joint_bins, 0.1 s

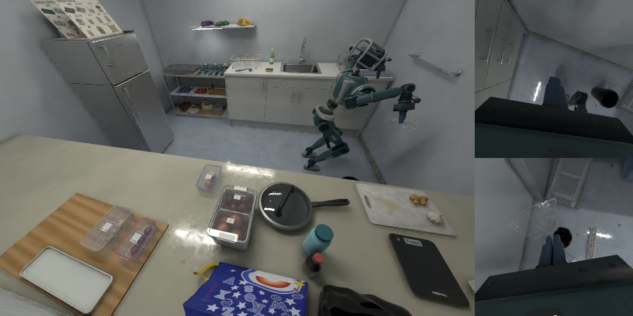R joints 77 133 -50 124 -91 99 64, 164 -583 1004, 14 -45 -88, -95 -31 1, 2. L joints 130 63 -91 124 109 -100 -116, 363 242 1026, 31 1 -95, 1 -100 0, 0. Torso joints 246. Base. Camera -791 -1697 1640, -12 71 -69, 99 13 -4

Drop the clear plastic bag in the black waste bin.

127 127 130 127 129 129 128 0 129 127 129 127 129 127 128 2 124 128 128 128
